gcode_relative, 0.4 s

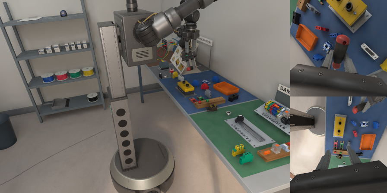R 397 -54 332, 0 0 -100, 94 34 0, 50. L 510 125 125, 14 -38 -91, -47 78 -40, 32. Base. Camera -192 -1201 698, 19 86 -48, 96 -26 -8

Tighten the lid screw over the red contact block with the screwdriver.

T2 G91 G1 X-38.1 Y-25.1 Z39.9 A-23.8 B13.5 C19.0 S0.1
